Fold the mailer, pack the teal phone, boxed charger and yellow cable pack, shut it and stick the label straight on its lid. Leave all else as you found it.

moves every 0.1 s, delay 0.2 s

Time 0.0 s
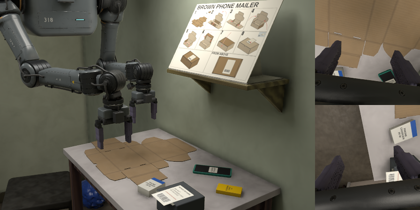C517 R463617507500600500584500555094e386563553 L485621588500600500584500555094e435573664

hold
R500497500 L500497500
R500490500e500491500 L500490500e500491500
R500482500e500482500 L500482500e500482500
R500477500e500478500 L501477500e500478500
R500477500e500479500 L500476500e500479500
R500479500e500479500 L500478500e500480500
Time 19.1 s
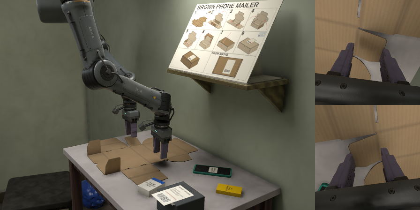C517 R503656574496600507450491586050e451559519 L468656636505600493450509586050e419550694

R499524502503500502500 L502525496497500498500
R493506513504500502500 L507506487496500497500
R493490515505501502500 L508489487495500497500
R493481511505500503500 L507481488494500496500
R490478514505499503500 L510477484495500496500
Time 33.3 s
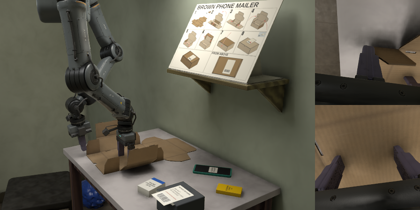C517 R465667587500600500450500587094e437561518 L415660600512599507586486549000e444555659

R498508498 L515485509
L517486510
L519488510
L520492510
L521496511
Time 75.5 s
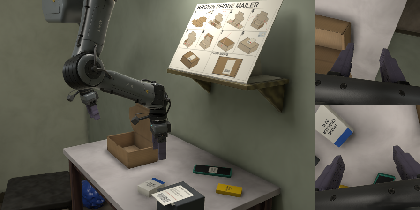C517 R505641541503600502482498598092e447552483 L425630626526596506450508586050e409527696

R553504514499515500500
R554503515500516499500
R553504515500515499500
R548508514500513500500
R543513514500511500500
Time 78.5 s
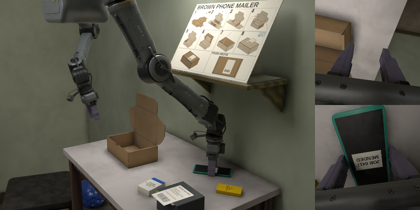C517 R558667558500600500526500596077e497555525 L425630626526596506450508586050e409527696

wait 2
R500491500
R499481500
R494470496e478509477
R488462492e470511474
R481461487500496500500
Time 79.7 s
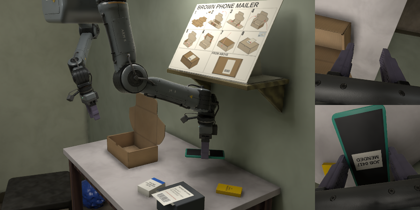C517 R547645552501600500508500600075e476561510 L425630626526596506450508586050e409527696

R466498492500455500500
R463499490500455500500
R460499488500455501500
R458499488500455501500
R457500488500457501500
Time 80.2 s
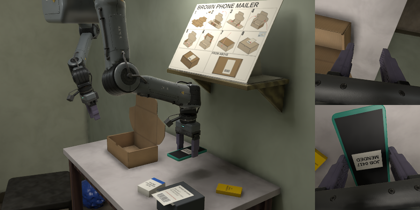C517 R528643548501600500433501574075e472557493 L425630626526596506450508586050e409527696

R456500491500459500500
R460500502500465500500
R464500514500472501500
R470500529500479500500
R472500539500485500500
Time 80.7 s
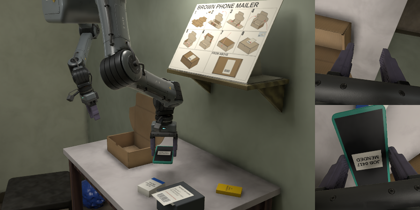C517 R505643544500600500400500504075e474548475 L425630626526596506450509586050e409527696

R474499546500488501500
R475499547500489501500
R475500547501490500500
R475500547501490500500
R475499547500489500500
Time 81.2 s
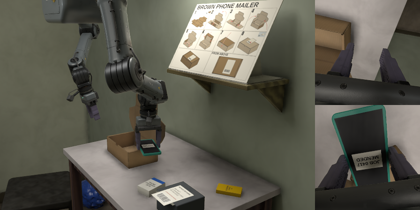C517 R490642565500600500404500474075e475554487 L425630626526596506450508586050e409527696

R475499548500489500500
R475499547500490500500
R476500544500490500500
R483503531500493500500
R492506515500497500500
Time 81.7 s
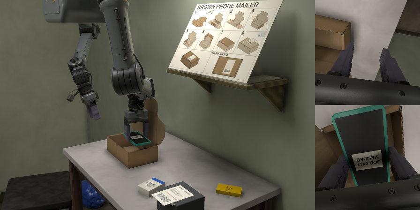C517 R477643588500600500410500457075e476560509 L425630626526596506450508586050e409527696

R498505504
hold
R500499500501500500500
hold
hold
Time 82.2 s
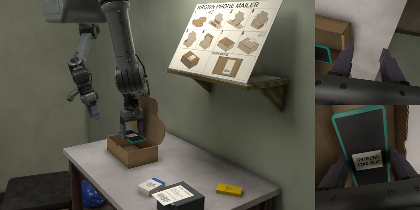C517 R471645600500600499414500449075e477561518 L425630626526596506450508586050e409527696

R500515500
R500531500
R501536499
R500534500
R500528500
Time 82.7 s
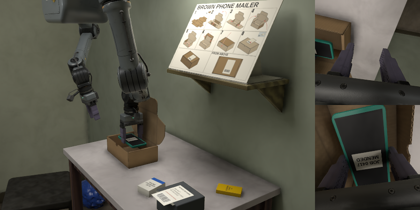C517 R471651599500600500414500449075e480561520 L425630626526596506450508586050e409527696

R500520500
R501513500
R500509499
hold
hold
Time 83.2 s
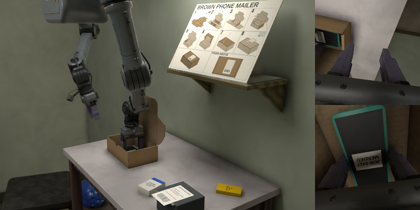C517 R471665599500600500414500449075e481560526 L425630626526596506450508586050e409527696

hold
R500500500
R500500500500500500513
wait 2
R500500500
hold
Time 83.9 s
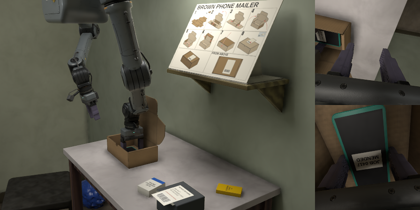C517 R471666599500600500414500449075e481560527 L425630626526596506450508586050e409527696

hold
R500497500
R499479500
R499461500
R500453500
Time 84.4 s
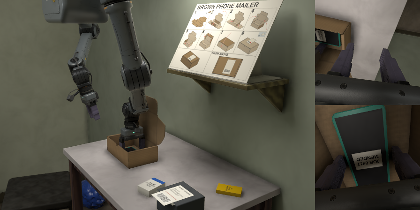C517 R471666599500600500414500449088e481560527 L425630626526596506450508586050e409527696

R502453497500501500491
R507466483499508500500
R511481467499515500500
R515492454499521500500
R517498448500524500500
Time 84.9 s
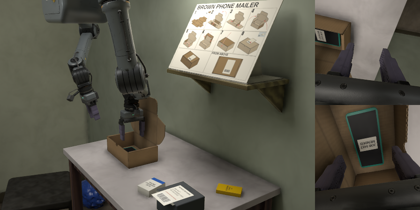C517 R472644597500600500412500453088e477561514 L425630627526596506450508586050e409527696

R518500447500525500500
R517499447500525500500
R517499447500525500500e490482457
R517500447500525500500e489480460
R518500448500525500500
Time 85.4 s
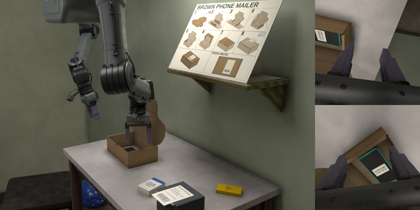C517 R481642570500600500400500495079e469556488 L425630626526596506450508586050e409527696

R516501447500525500500
R515502447499525499500
R515503447499525499500
R513505449500524500500
R511509454500521500500
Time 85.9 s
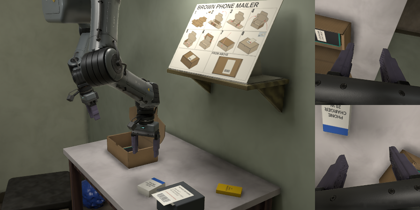C517 R489642543500600500407500538079e461544469 L425630626526596506450508586050e409527696

R508520468500514500500
R505530484500508500500
R502530495
R500524499
R500514500
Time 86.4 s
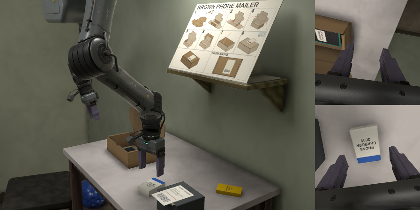C517 R494651520500600500428500569079e456539464 L425630626526596506450508586050e409527696

hold
hold
hold
R500512500
R499523501500500500497
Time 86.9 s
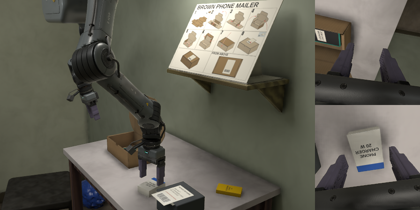C517 R495657519500600500428500570079e457542466 L425630626526596506450508586050e409527696

R499520502
R500511501
R500505499
R500502500500500500497
R500500500
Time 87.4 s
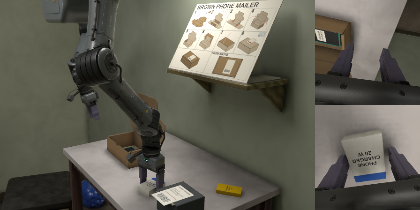C517 R494665520500600500428500570076e458545470 L425630626526596506450508586050e409527696

R500499500500500500497
hold
R500500500500500500497
hold
R500500500500500500497
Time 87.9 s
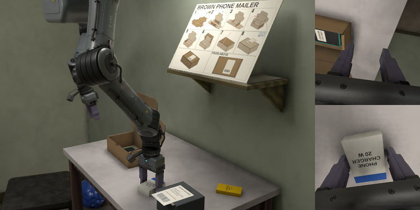C517 R494665520500600500428500570067e458545470 L425630626526596506450508586050e409527696

hold
R500500500500500500497
hold
R500500500500500500497
hold
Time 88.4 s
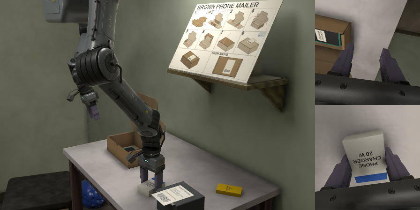C517 R494665520500600500428500570060e458545470 L425630626526596506450508586050e409527696

R500494500
R500486500
R500473500
R500462500
R499458504500501500500
R497460511500503500500
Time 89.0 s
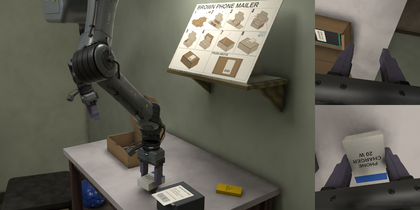C517 R494657520500600500428500570060e457543467 L425630626526596506450508586050e409527696

R493471526500506500500
R490484540500509500500
R488493549500510500500
R487497551500511500500
R486499550500509500500
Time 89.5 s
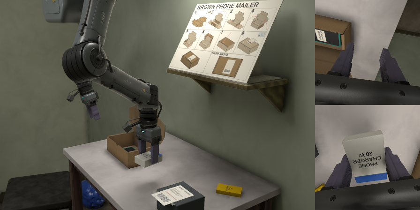C517 R491641533500600500436500577060e451542467 L425630626526596506450508586050e409527696

R484500549500505500500
R483499548500502500500
R483499547500501500500
R482500547501501500500
R482500547501501500500
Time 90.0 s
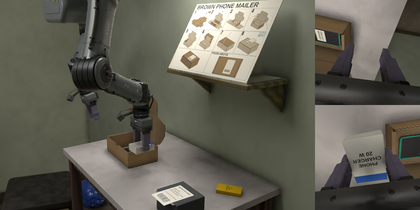C517 R483641560500600500445501584060e453552481 L425630626526596506450508586050e409527696

R482500547500501500500
R483499547500501500500
R483499547500501501500
R482500547500502501500
R482500548
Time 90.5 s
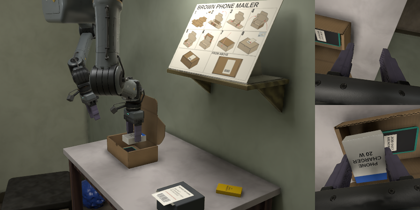C517 R475641584501600500447500585060e461559498 L425630626526596506450508586050e409527696

R483499546501501500500
R488502533
R494506516
R498505504500500500500
hold
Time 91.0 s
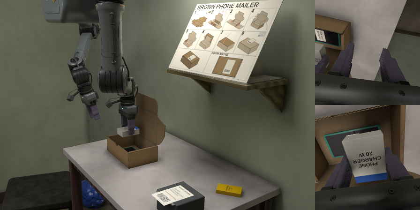C517 R466641608500600500449500586060e462562520 L425630627526596506450508586050e409527696

R500500500
hold
R501501500
R500512500e505500504
R500525499
R500531499
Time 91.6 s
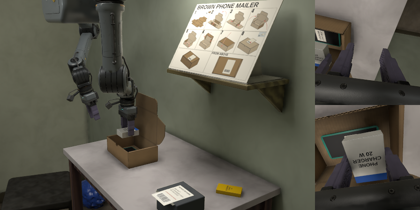C517 R466644609500600500449500586060e462563522 L425630626526596506450508586050e409527696

R499531500
R500526501
R500519500
R500512500
R500508500
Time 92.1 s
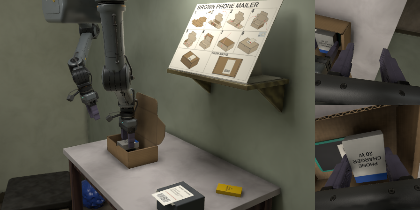C517 R466658609500600500449500586060e464562528 L425630626526596506450508586050e409527696

R500504500
R500501500
R500500500
hold
R500500500500501500514
hold
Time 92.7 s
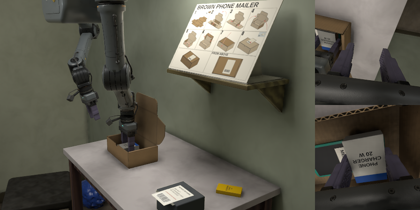C517 R466662609500600500449500586060e464562530 L425630626526596506450508586050e409527696

R500500500500500500500
hold
hold
hold
R500498500
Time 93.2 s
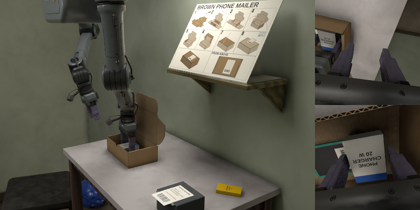C517 R466662609500600500449500586074e464562530 L425630626526596506450508586050e409527696

R500483500
R500464500500500500497
R501456497
R503458494499501500500
R511471480499504500500
R520488463500507500500
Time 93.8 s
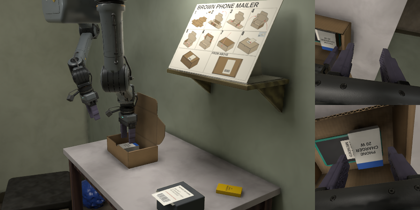C517 R466650608500600501449500586074e464562523 L425630626526596506450508586050e409527696

R525498452500509500500
R527500450500510500500
R527500452500510500500
R526500452499510500500
R526500452499510500500e484490470
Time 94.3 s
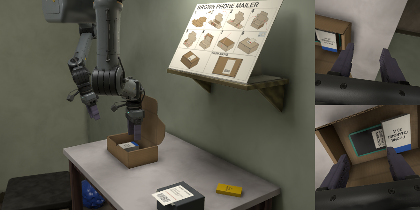C517 R476642589500600500461499592071e459561504 L425630626526596506450508586050e409527696

R526500452500510499500e481489474
R527500452500510499500e475489481
R526500452500510500500e473491490
R528500454500509500500
R530500455499509500500
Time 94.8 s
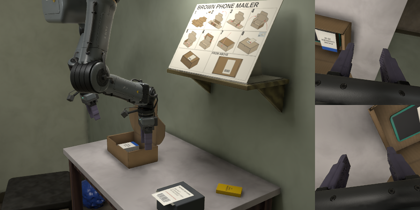C517 R490642562500600500479500598071e447555489 L425630626526596506450509586050e409527696

R534500460499510500500
R539501466500510500500
R544501473500510499500
R547502477499510499500
R551502480499510500500
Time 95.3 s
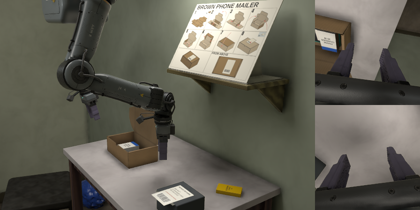C517 R507642539500600501497499600071e437555496 L425630626526596506450508586050e409527696

R552502482500510500500
R552502483500510500500
R552503482499509500500
R553502482499509499500
R552502482500510499500
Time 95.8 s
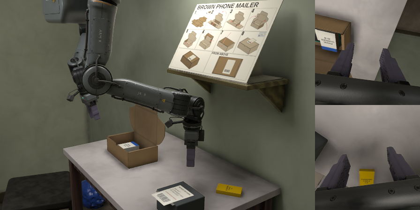C517 R534643528500600501516499599071e453561509 L425630626526596506450508586050e409527696

R549504483500510500500
R546506484500509500500
R534516488500506500500
R518528494499503500500
R506532498
